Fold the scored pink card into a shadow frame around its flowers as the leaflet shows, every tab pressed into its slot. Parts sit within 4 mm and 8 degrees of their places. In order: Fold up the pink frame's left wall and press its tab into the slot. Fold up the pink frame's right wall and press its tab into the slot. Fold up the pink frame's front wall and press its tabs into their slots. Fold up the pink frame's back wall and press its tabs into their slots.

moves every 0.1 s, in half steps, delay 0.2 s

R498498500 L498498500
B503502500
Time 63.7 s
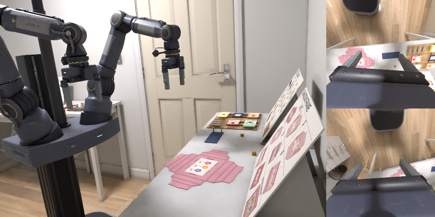C513 R428540457500600500560500580110e354457457 L509542526500600500560500580110e451461574

B511508500
B522517500
B532525500
B541531500
B546535500
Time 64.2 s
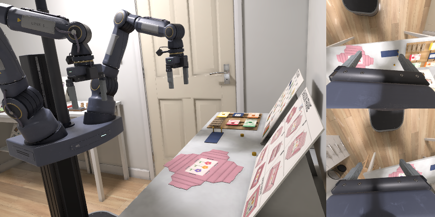C513 R438540457500600500560500580110e364457457 L518541526500600500560500580110e461461574

B550538500
B550538500
B548537500
B544533500
B536527500
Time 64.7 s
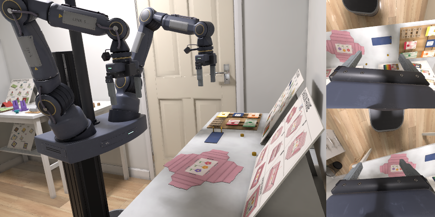C513 R468540458500600500560500580110e390457457 L548542526500600500560500580110e486461574

B528521500
B518514500
hold
hold
R494500500
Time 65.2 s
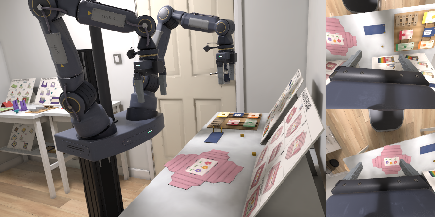C513 R487540458500600500560500580110e412457458 L567542527500600500559500580110e508461575

hold
hold
hold
hold
R506508499510500491477 L494508491500500500477
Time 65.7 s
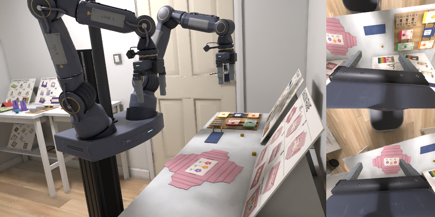C513 R486540458500600500560500580110e412457457 L567542526500600500560500580110e509461575

R520522497519500485460 L488520478500500500460
R539542492522502482460 L477542458500502500460
R553558491524502481460 L469558444501502498460
R563568488524500481460 L467568434
R565570488524500481460 L466568430500500498460
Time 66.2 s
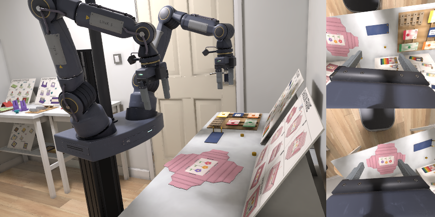C513 R494548457511598515559481578085e416458454 L563550519500600501560499580094e512462570

R564568490524500481460 L467566434500500500460
R561570489524502480460 L465568437500502500460
R559574489522502480460 L468572440500502500460
R555576490522502480464 L469574444498500499463
R546580495524500480500 L474580453
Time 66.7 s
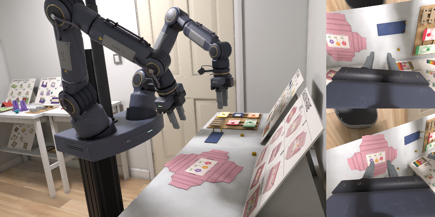C513 R511568454527589536554455571021e433468440 L554569501500600502561498579022e519467556

R536586495524502480500 L478586462500502498500
R520582497524502481500 L488584478
R508572500522502482500 L494576491
R500550502515500486500 L498552499
R499532502508500492500 L499532502
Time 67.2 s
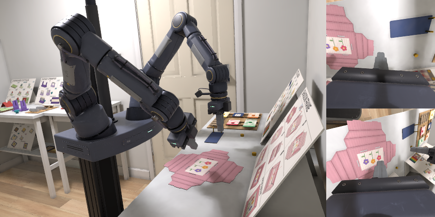C513 R519587452539576552547435560000e440485424 L550589493501600502561498579000e525474544

R499512502 L499512502
L499504502
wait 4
R499498502 L499496502
hold
hold
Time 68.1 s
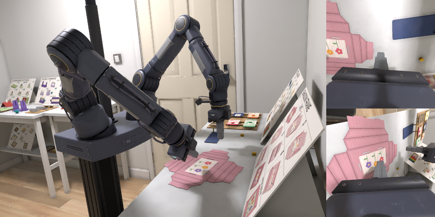C513 R519593452543571556544430556000e439495416 L550595492501600501561498579000e527478540

hold
R507526496 L501532489
R515552492 L503560479
R513554493502498500500 L502558483
R503538497 L500532494500498500500
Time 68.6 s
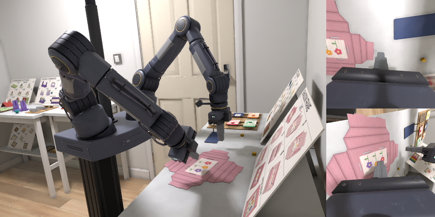C513 R520597452543571555544430556000e440497415 L550599491501600501561498579000e528479538

R498528500 L498512500
R497524503 L499506502
R499520502
hold
hold
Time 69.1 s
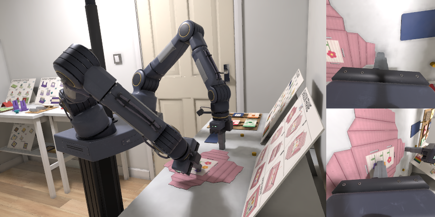C513 R521604451544570557542428556000e443506412 L550606489501600501561498580000e531485532

R496518501 L494500493
L488498485
R494520501 L488490485498502500500
L494478493496502501500
R496520501 L485466483
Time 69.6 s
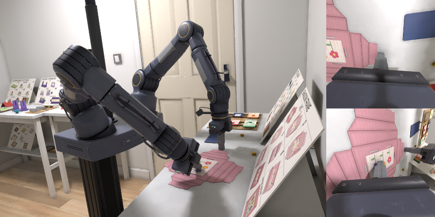C513 R521604451544569557542428555000e442506412 L549605488501600502561498579000e530485531

L477468473499500502500
L480490476
L492518492
L500522500
L497506497
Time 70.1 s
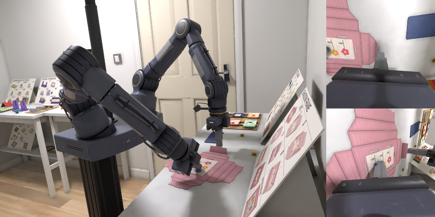C513 R521604451544569557542428555000e442507412 L547602484500600501561499579000e528484531

L494492493
L492484492
L489472488
L485462483
L482464478
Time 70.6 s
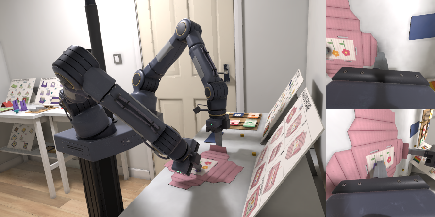C513 R521604451544569558542428555000e442507412 L546601483500600500561500579000e528484531

L479472472
L476480469
L473490468
L476512471
L482530480
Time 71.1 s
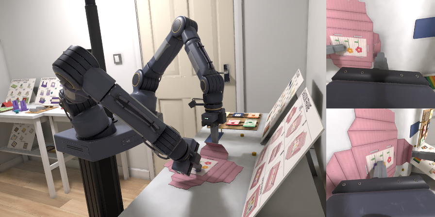C513 R521604451544569557542428555000e442507412 L540594475500600500561500579000e523480529

L491534490
L498532499500500500530e512520489
L509510512
L519488526498500500500
L521478528491500506500
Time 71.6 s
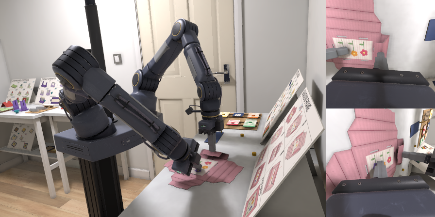C513 R521604451544569558542428555000e442507412 L538600473500600500561500579000e524484525

L516482523483500513500
L509488512478500518500
L499494502476500519500
L491508490479500516500
L485522483483500513500
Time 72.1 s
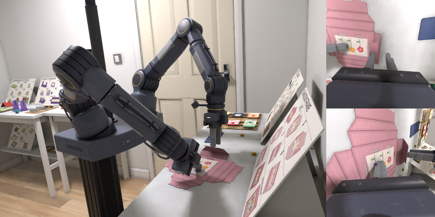C513 R521604451544569557542428555000e442507412 L541596477489598486560518578030e532483539

L485534481486500512500
L486538485490500509500
L486524487500500500500
L485506483510500491500
R494520500497502503500 L485492483517500485500
